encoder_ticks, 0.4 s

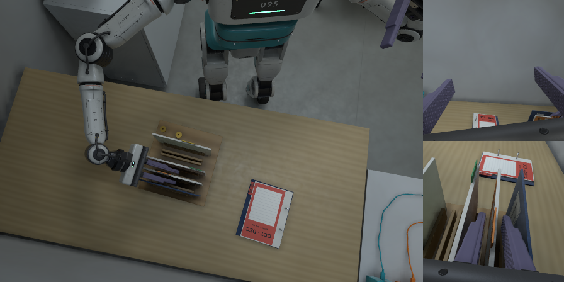R joints 69 61 -82 61 -34 66 -92, 571 -326 127, 29 78 -55, 94 -34 1, 26. L joints 31 53 40 144 -92 83 44, 383 263 519, 87 -48 -7, -43 -83 37, 128. Torso joints 374. Base. Camera 646 -198 1106, -19 1 -98, 8 100 0
2838,2746,1113,2740,1655,2804,1005,26,2405,2655,2502,3682,1004,2994,2547,128,374,0,0,2048

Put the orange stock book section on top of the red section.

2837,2745,1114,2738,1656,2805,1004,0,2405,2655,2502,3682,1004,2994,2547,128,374,0,0,2048
